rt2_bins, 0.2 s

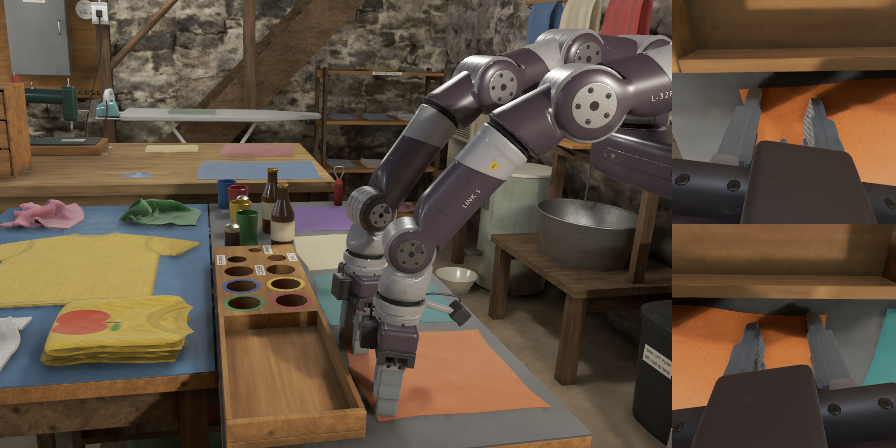R 581 -95 14, 9 1 -100, 19 -98 0, 40. L 580 80 14, 8 -1 -100, -20 -98 0, 40. Base. Camera 822 812 486, -21 -94 -28, -98 21 3

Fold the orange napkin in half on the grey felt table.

0 128 130 129 128 127 128 165 128 126 129 128 128 128 158 128 128 128
